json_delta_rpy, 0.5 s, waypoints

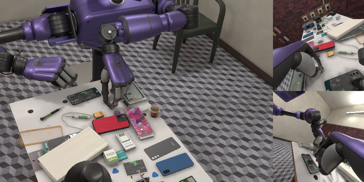R 583 -441 93, 18 59 -79, 48 65 59, 0, tips 37 77 141, 30 84 218, 11 76 130, -18 70 116, -39 68 105. L 705 -298 27, 3 -20 -98, -99 -17 1, 11, tips 26 -59 217, 27 -116 219, 12 -76 118, -17 -72 105, -37 -70 95. Camera 1810 -852 1126, -65 42 -64, 48 87 8

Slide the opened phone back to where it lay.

{"right": {"thumb": {"thumb_x": 0.0, "thumb_y": 0.1, "thumb_z": 0.1}, "index": {"index_x": -0.4, "index_y": -0.4, "index_z": 0.2}, "middle": {"middle_x": 0.0, "middle_y": 0.3, "middle_z": 0.0}, "ring": {"ring_x": 0.0, "ring_y": -0.3, "ring_z": 0.1}, "little": {"little_x": 0.0, "little_y": 0.0, "little_z": -0.1}}, "left": {"position": {"x": -0.1, "y": -0.1, "z": 0.0}, "grip": 0.16, "thumb": {"thumb_x": -0.1, "thumb_y": 14.7, "thumb_z": 0.0}, "index": {"index_x": 0.0, "index_y": -2.0, "index_z": 0.0}, "middle": {"middle_x": -0.1, "middle_y": 0.1, "middle_z": 7.6}, "ring": {"ring_x": 0.1, "ring_y": 2.2, "ring_z": 10.4}, "little": {"little_x": 0.0, "little_y": 1.9, "little_z": 5.4}}}
